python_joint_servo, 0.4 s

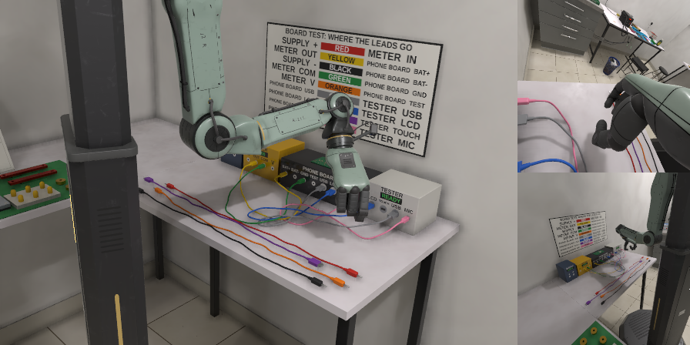R joints -7 -2 100 -33 -106 106, 453 -65 87, 8 5 -100, -26 -96 -7, 18, tips 22 30 129, 23 82 130, 8 52 89, -13 48 80. Torso joints 801. Base. Camera -195 -1003 643, 36 85 -38, 93 -38 3
arm.servo_j([-0.129, -0.027, 1.752, -0.579, -1.856, 1.853])
arm.gripper.move(0.018)
arm.move_thumb(0.022, 0.030, 0.129)
arm.move_index(0.023, 0.082, 0.130)
arm.move_middle(0.008, 0.052, 0.089)
arm.move_ring(-0.013, 0.048, 0.080)
torso.move(0.801)
base.move(0.000, 0.000, 0.000)

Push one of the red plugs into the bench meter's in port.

arm.servo_j([-0.025, -0.079, 1.743, -0.569, -1.901, 2.169])
arm.move_index(0.023, 0.082, 0.131)
